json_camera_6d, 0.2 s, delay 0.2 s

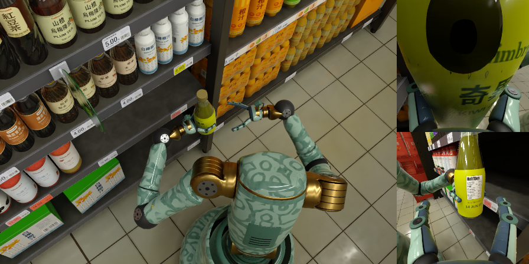R 111 -53 1305, -99 12 -2, -11 -89 43, 83, tips 0 -50 96, 0 49 97. L 36 -48 1339, 88 -39 25, 47 78 -41, 54, tips 0 32 96, 0 -33 96. Camera 1845, 3 -44 -90
{"right": {"position": [0.111, -0.053, 1.305], "rotation": [-0.034, -0.434, -0.900, -0.114, -0.893, 0.435], "gripper": 0.083, "thumb": [0.000, -0.050, 0.096], "index": [0.000, 0.049, 0.097]}, "left": {"position": [0.036, -0.048, 1.339], "rotation": [0.036, -0.482, -0.875, 0.467, 0.783, -0.412], "gripper": 0.054, "thumb": [0.000, 0.032, 0.096], "index": [0.000, -0.033, 0.096]}}

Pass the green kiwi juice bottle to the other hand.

{"right": {"position": [0.100, -0.056, 1.300], "rotation": [-0.051, -0.424, -0.904, -0.120, -0.896, 0.427], "gripper": 0.083, "thumb": [0.000, -0.049, 0.096], "index": [0.000, 0.049, 0.097]}, "left": {"position": [0.046, -0.039, 1.326], "rotation": [0.065, -0.456, -0.888, 0.430, 0.815, -0.387], "gripper": 0.039, "thumb": [0.000, 0.002, 0.088], "index": [0.000, 0.013, 0.077]}}
